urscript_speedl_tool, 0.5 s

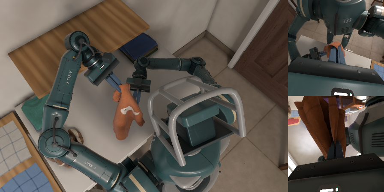R -32 867 372, -12 12 -99, 99 0 -12, 3. L -81 660 349, 58 74 -36, -64 13 -76, 2. Base. Camera 1891, 1 90 43, 100 -1 0

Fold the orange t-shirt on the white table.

speedl(in_tool([-0.012, 0.022, -0.031, 0.17, 0.16, -0.01]), a=5) # right
rq_move(255) # right
speedl(in_tool([-0.001, 0.028, 0.004, 0.24, -0.11, -0.25]), a=5) # left
rq_move(255) # left
set_base([0.000, 0.000, 0.000])
